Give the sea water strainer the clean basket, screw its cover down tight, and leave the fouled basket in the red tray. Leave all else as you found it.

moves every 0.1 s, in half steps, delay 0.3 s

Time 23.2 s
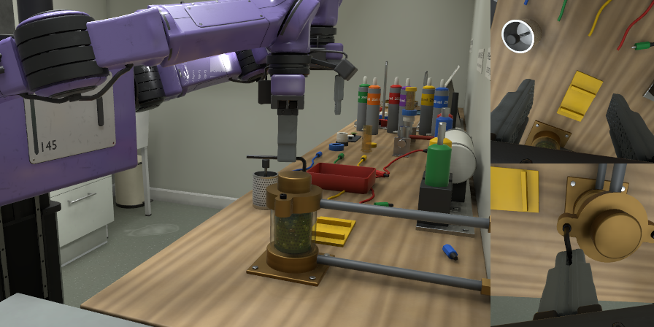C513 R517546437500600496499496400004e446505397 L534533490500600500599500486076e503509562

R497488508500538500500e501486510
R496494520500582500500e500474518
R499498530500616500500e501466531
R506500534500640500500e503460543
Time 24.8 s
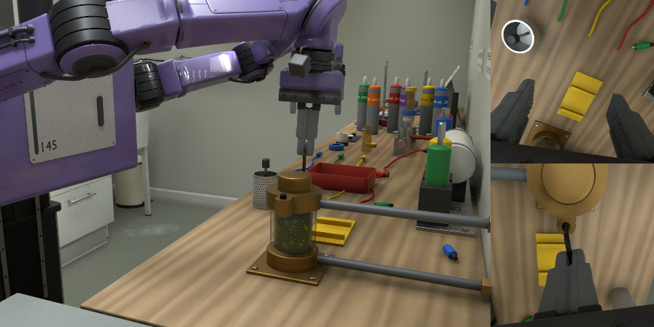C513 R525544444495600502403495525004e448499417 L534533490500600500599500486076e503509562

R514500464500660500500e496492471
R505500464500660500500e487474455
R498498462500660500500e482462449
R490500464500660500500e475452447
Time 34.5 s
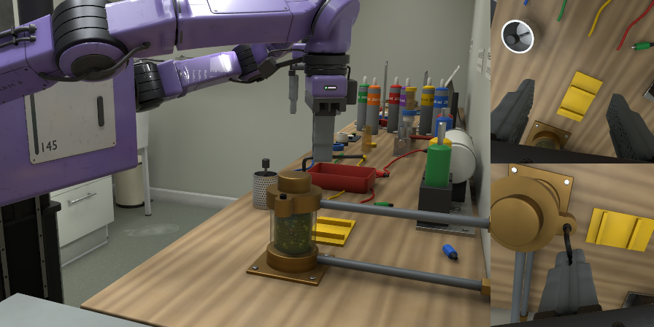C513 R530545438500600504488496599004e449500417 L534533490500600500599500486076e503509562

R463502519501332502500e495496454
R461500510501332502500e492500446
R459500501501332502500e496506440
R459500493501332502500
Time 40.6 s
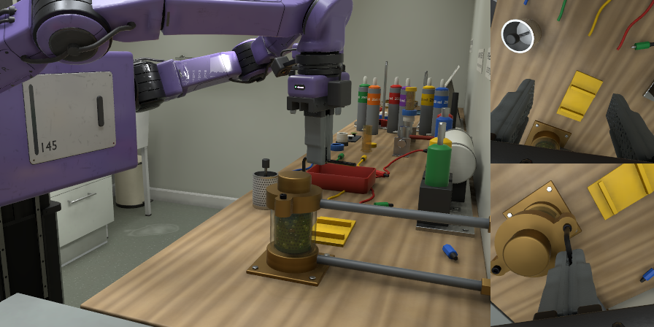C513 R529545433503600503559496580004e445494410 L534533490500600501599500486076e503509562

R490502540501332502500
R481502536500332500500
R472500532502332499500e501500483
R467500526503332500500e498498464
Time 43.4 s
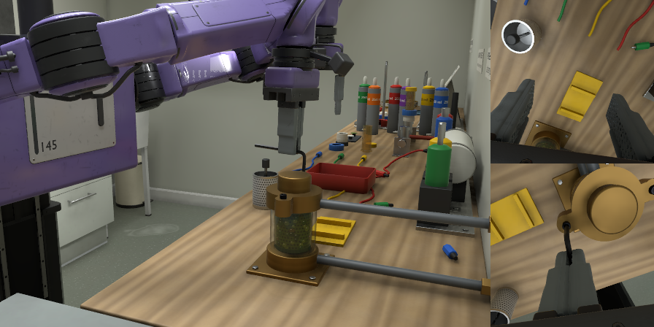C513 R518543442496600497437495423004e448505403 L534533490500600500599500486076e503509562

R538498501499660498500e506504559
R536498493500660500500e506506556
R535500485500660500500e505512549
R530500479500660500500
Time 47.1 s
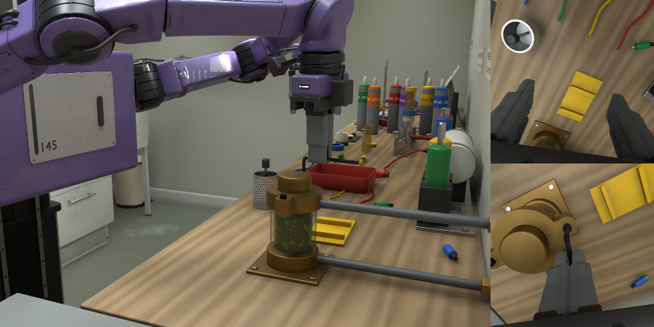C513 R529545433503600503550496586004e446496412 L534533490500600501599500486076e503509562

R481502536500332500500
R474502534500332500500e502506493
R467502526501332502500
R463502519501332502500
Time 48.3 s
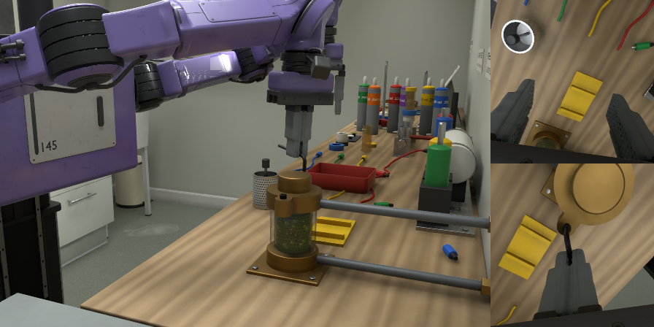C513 R520545443497600498412496452004e448503407 L534533490500600500599500486076e503509562

R494500466498356501500e499550469
R499500472498380501500
R501494480498420501500
R499488490498458501500
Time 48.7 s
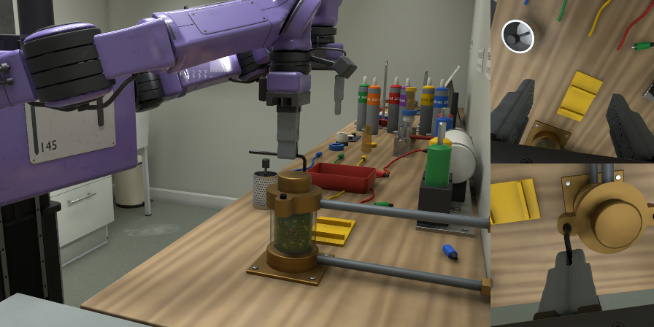C513 R517545439499600496479496402004e447509398 L534533490500600500599500486076e503509562

R497486500500502500500
R497488508500538500500
R497492518500582500500e502468517
R500496527500616500500
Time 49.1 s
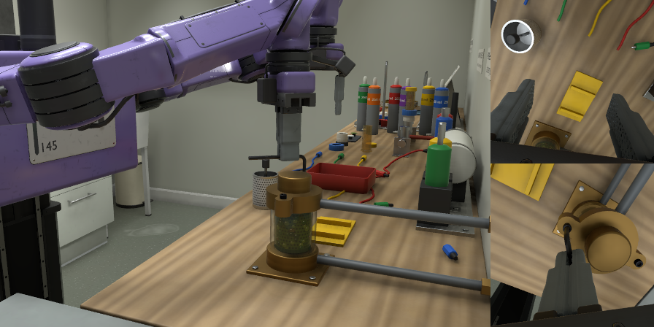C513 R517545435501600495531495405004e447514396 L534533490500600500599500486076e503509562

R505498533500642500500
R510500536500654500500e501452544
R518500532500658500500e503460553
R522500528500658500500e505468557
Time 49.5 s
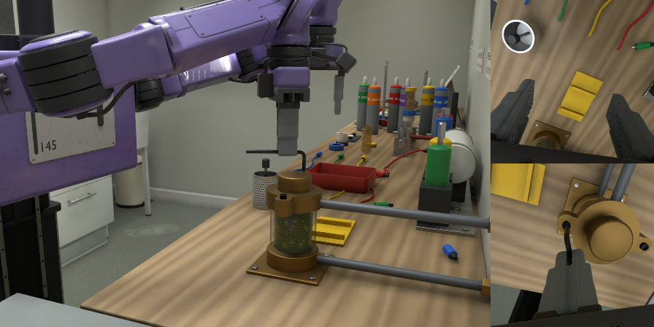C513 R516543437500600495501495400004e447509398 L534533490500600501599500486076e503509562

R530498522500660500500e506476561
R534498515500660500500e504484563
R536498508499660498500e506490561
R538498501499660498500e504500560
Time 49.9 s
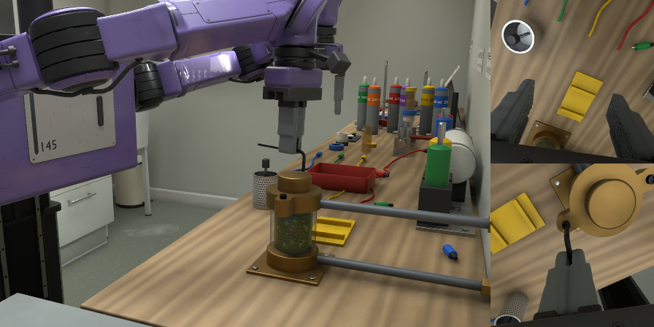C513 R518543442496600497429495430004e448503405 L534533490500600500599500486076e503509562

R536498493499660498500
R535498485500660500500
R530498479500660500500
R527498474500660500500
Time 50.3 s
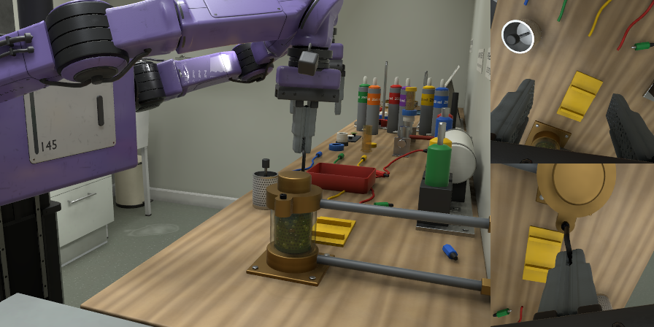C513 R524543444495600501400495505004e449501414 L534533490500600501599500486076e503509562

R521498469499660498500e498500489
R512498465499658498500e495490464
R504498462499660498500
R498500462500660500500
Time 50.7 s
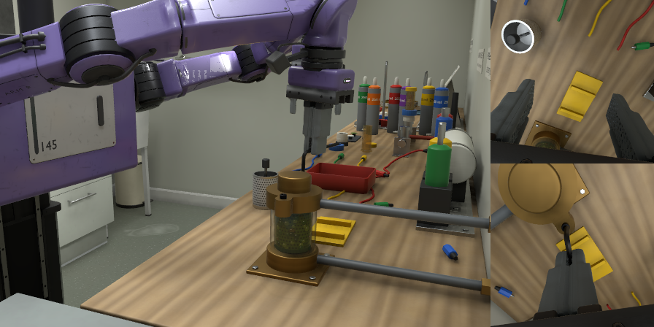C513 R529543441497600504436495577004e449502421 L534533490500600500599500486076e503509562

R490500464502660499500
R482500468502660499500
R475500471500660500500e466444455
R469500477501660502500e465444466
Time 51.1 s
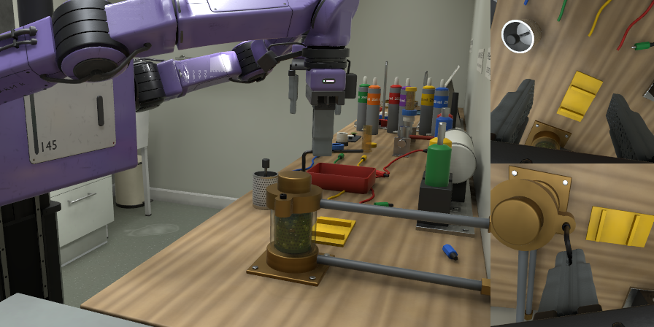C513 R530543436501600504513496599004e448500415 L534533490500600500599500486076e503509562

R466500482501660502500e464444481
R464500489500656500500e465438499
R468502494500630500500e468446509
R475502498500598500500
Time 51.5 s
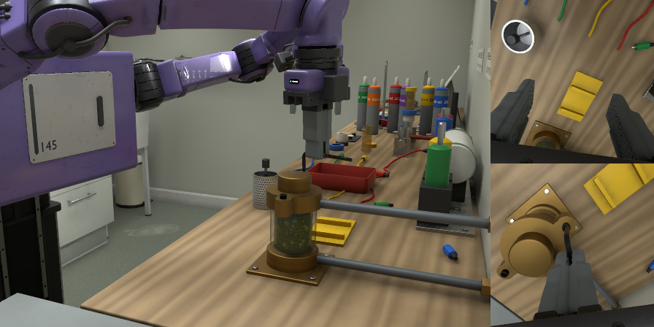C513 R527543432504600502582495557004e444491408 L534533490500600500599500486076e503509562

R486504499500560500500
R493506498500532500500
R499508498
R500510500
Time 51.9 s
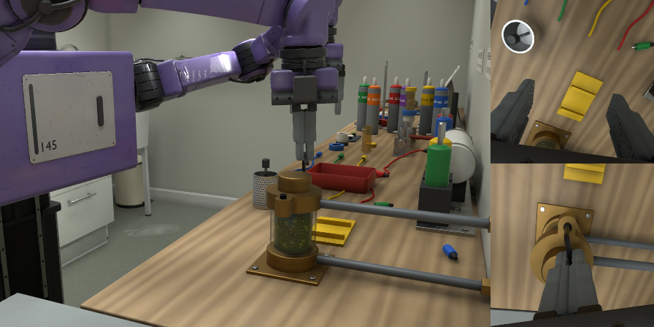C513 R522543430505600499599495489004e439483408 L534533490500600500599500486076e503509562

R498508501
hold
hold
hold
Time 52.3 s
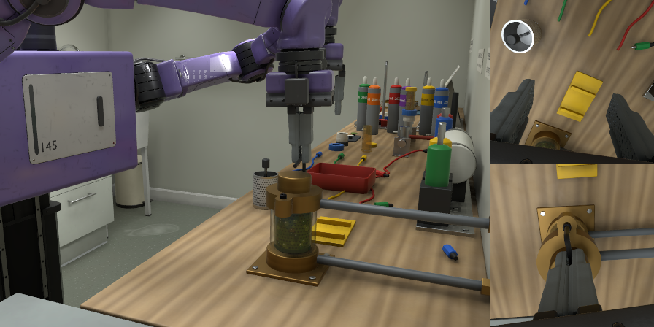C513 R522544430505600498597495475004e438482409 L534533490500600500599500486076e503509562

R507500499500466500500
R516500500500430500500
R525500502500388500500
R532500506500362500500e532556491
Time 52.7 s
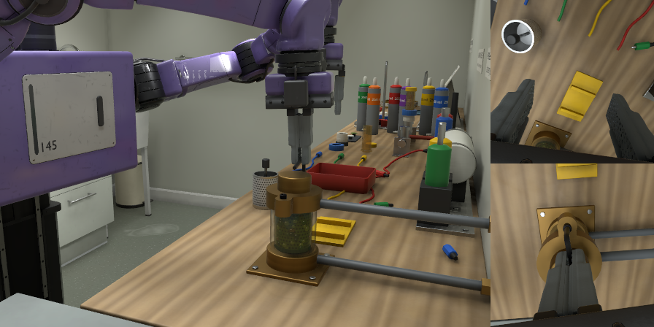C513 R522545430505600498597495475004e438482409 L534533490500600500599500486076e503509562

R535500512500346500500e537564500
R534500521502338499500e539568511
R529502528503336500500
R523502533503336500500
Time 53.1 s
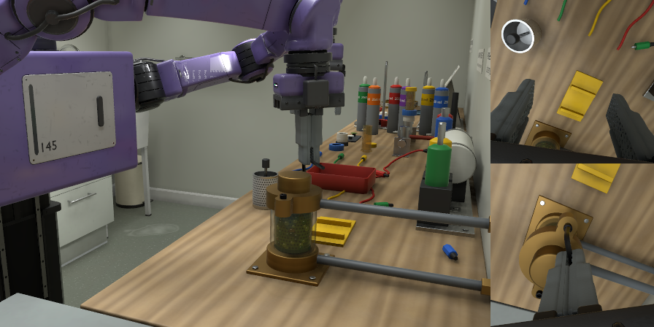C513 R525545430504600500596496529004e441486408 L534533490500600501599500486076e503509562

R514502538502334499500
R507502542502334499500
R497500542502334499500
R490502540501334502500
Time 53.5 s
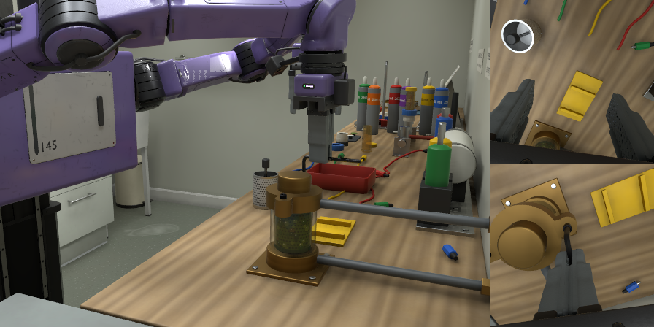C513 R530545434502600504542496591004e447496411 L534533490500600501599500486076e503509562

R482502537501334502500e504520517
R474502534501332502500e503510495
R468502528501332502500e496502471
R463502519503334500500e497496454
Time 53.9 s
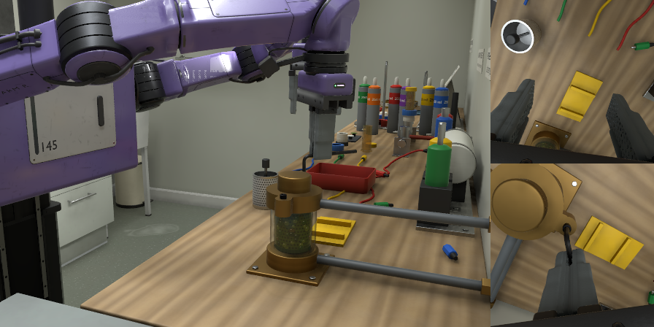C513 R530545440499600504459496591004e449501418 L534533490500600501599500486076e503509562

R461500510501334502500e494500447
R460500503501334502500e493506440
R461500494501334502500e493514437
R463500488501334502500e494522436
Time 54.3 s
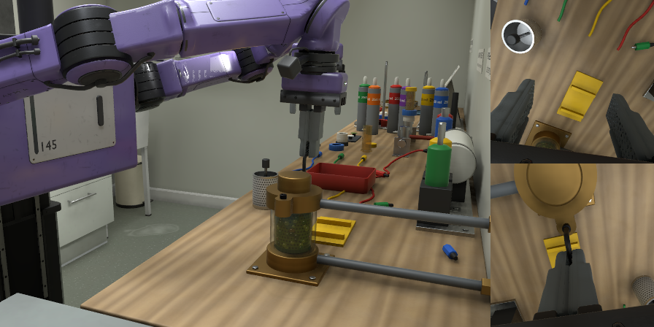C513 R525545444496600501404496528004e449502416 L534533490500600500599500486076e503509562

R466500479501334502500e496532437
R471500472500334503500e495540443
R477500467500334503500e495546449
R484500463500334503500e499550459
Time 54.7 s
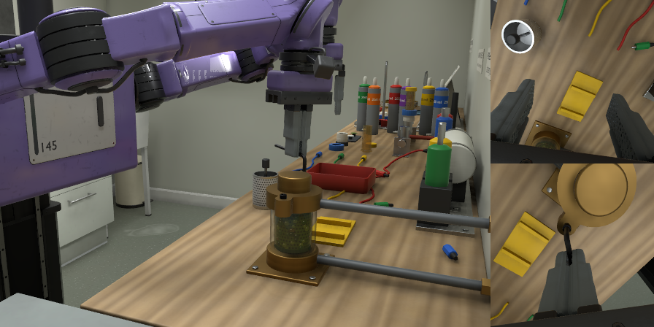C513 R520545443497600497416496446004e448503407 L534533490500600500599500486076e503509562

R494500463500334503500e495554467
R501500462498334501500e496548474
R511500464498334501500e496534483
R516500467498340501500e501526492
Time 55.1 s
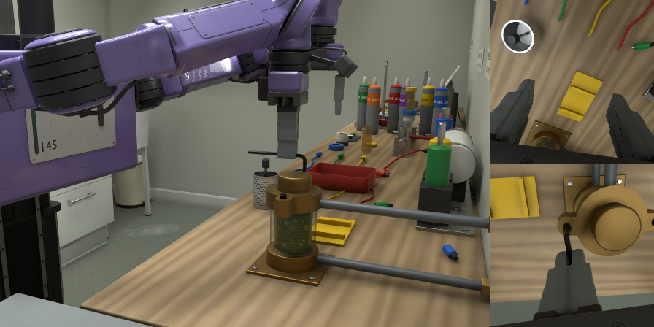C513 R517545438500600496487496401004e447510399 L534533490500600500599500486076e503509562

R520500474498362501500e501528502
R518500481500390500500
R512498489499428498500
R508494493
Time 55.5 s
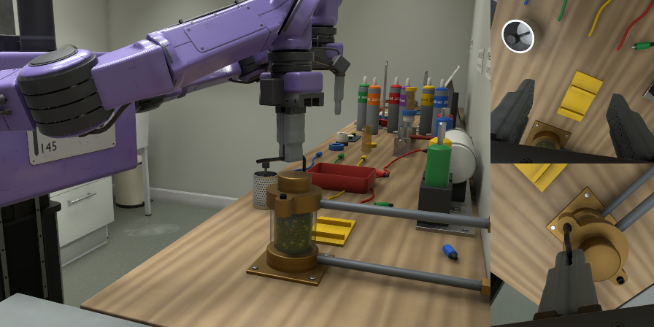C513 R518545433503600497565496424004e447516395 L534533490500600501599500486076e503509561

R503486497
R500478500
R500472500
R500472500
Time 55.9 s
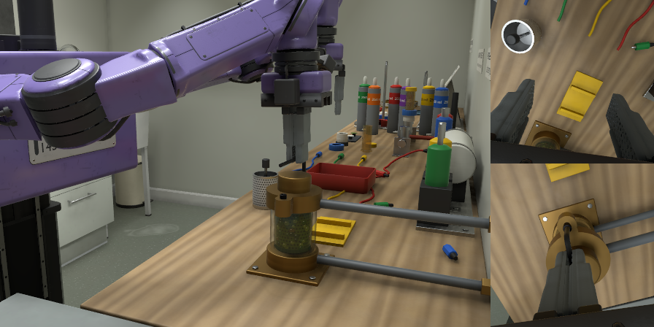C513 R520544431504600498589495455004e448519396 L534533490500600500599500486076e503509562

hold
hold
hold
hold
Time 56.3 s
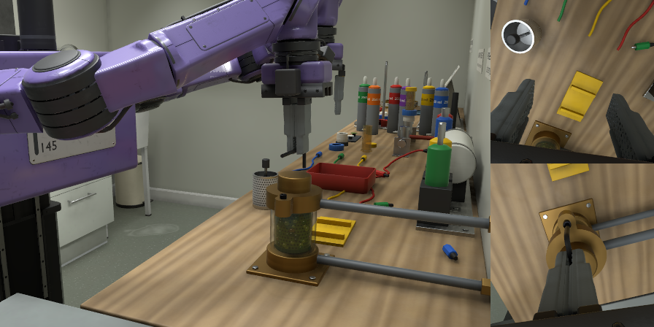C513 R520541431504600497590495456004e448517397 L534533490500600500599500486076e503509562

hold
R496494501500516500500
R491490505500536500500
R484484509500570500500
R478480511500602500500e491452492
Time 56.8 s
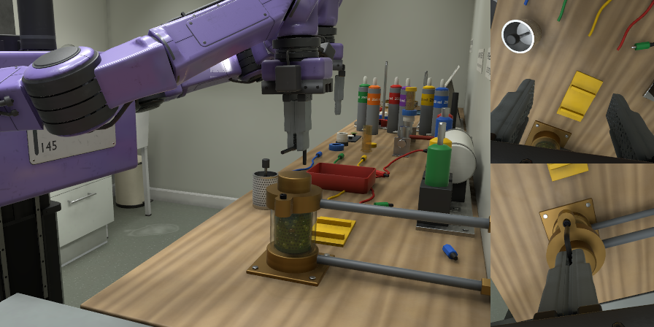C513 R520540431504600497590495456004e448515397 L534533490500600500599500486076e503509562

R475484514501630502500e485446492
R475490514501646502500e485444495
R479496516500654500500e487444503
R485498516500658500500
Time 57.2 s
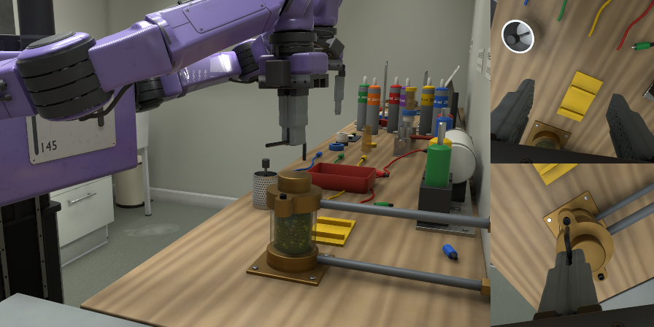C513 R518538432503600496569495428004e447511396 L534533490500600500599500486076e503509562

R493500517500660500500
R500500516500660500500e490448528
R506500513500660500500e496460532
R514498509500660500500
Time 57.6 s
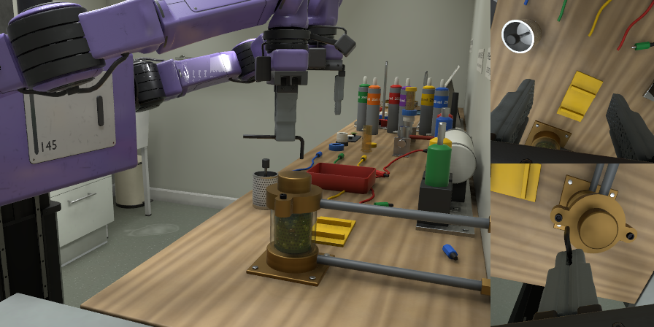C513 R515537435499600495497495400004e445503396 L534533490500600500599500486076e503509562

R518500503500658500500
R523500496499658498500
R525500489499658498500e501482531
R527498482499660498500e501488526
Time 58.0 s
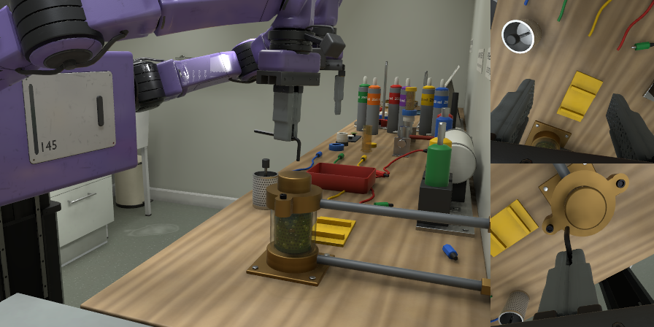C513 R516537437496600497424495435004e444496401 L534533490500600500599500486076e503509562

R526500475500660500500
R525500468500660500500
R522500462500658500500
R517500456500658500500
